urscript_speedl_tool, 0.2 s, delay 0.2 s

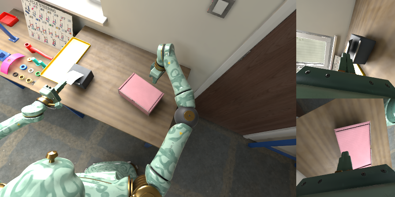R 110 698 384, -10 98 -15, -58 -18 -80, 0. L -391 735 366, 38 21 90, -7 98 -19, 0. Base. Camera 1641, 9 93 37, 99 -10 0

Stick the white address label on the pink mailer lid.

speedl(in_tool([0.000, 0.000, 0.000, 0.00, 0.00, 0.00]), a=5) # right
rq_move(255) # right
speedl(in_tool([0.188, -0.030, 0.131, -0.01, 0.14, 0.03]), a=5) # left
rq_move(255) # left
set_base([0.000, 0.000, 0.00])
